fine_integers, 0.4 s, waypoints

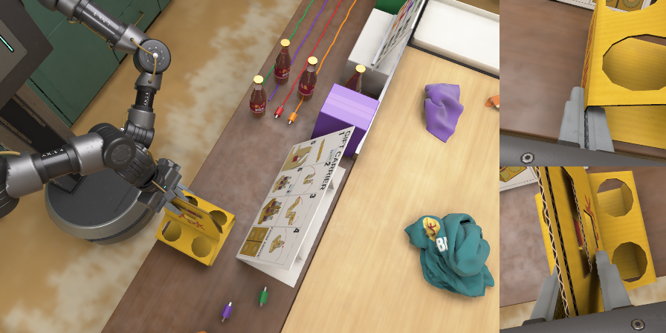R 666 -49 175, 43 -1 -90, -1 -100 1, 27. L 631 17 34, 86 0 -50, -1 -100 0, 1. Base. Camera 966 -214 1125, -18 34 -92, 89 45 -1
66581,-4928,17549,30572,-137,6842,2693,63144,1684,3422,27236,-143,15650,102,0,0,0

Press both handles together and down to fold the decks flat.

66615,-5608,14851,30604,-141,6825,1567,63174,1652,3404,27227,-161,15657,0,8,1,3
